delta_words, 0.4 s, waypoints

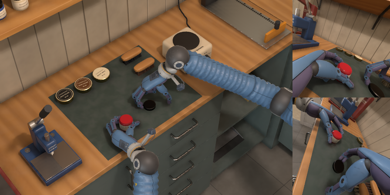R 7 1430 1235, 7 100 -2, -99 7 -8, 93, tips 15 -14 141, 24 95 142, 7 95 141, -9 32 71. L -95 1425 1137, 12 35 93, 98 12 -17, 56, tips 15 -5 144, 24 -75 143, 6 -76 142, -9 -36 58. Camera 1449, -1 75 66, 100 2 0

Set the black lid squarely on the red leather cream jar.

R right 1 down 11 tipright 2 close 13t500507500i500492501m500494501r500500500 L left 1 tipaway 0 close 15t501487502i499512498m500508498r500500500
